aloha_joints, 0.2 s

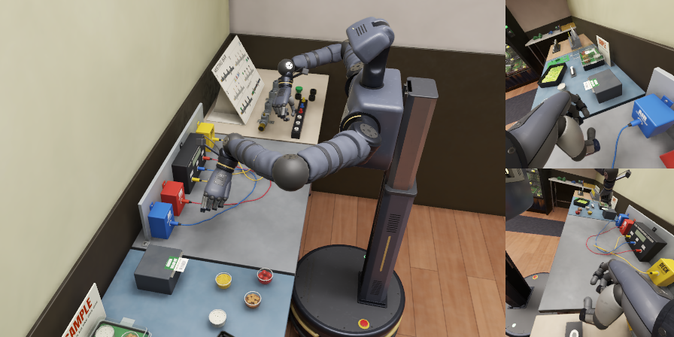R joints 62 81 -70 120 122 -65 -32, 338 -238 979, -38 15 -91, 37 93 0, 14, tips 17 26 107, 17 68 107, 6 44 74, -10 40 66, -21 39 60. L joints 114 59 -124 114 -119 95 -26, 525 391 1006, 35 2 -94, 6 -100 0, 12, tips 17 -28 106, 17 -67 108, 6 -43 74, -10 -40 66, -21 -39 60. Torso joints 705. Base. Camera 144 1410 1985, 17 -77 -61, -98 -21 0
[1.992, 1.025, -2.166, 1.984, -2.084, 1.659, -0.447, 0.13, 0.017, -0.028, 0.106, 0.017, -0.067, 0.108, 0.006, -0.043, 0.074, -0.010, -0.040, 0.066, -0.021, -0.039, 0.060, 1.074, 1.414, -1.216, 2.103, 2.131, -1.139, -0.557, 0.15, 0.017, 0.026, 0.107, 0.017, 0.068, 0.107, 0.006, 0.044, 0.074, -0.010, 0.040, 0.066, -0.021, 0.039, 0.060, 0.705, 0.000, 0.000, 0.000]

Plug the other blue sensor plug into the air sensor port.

done
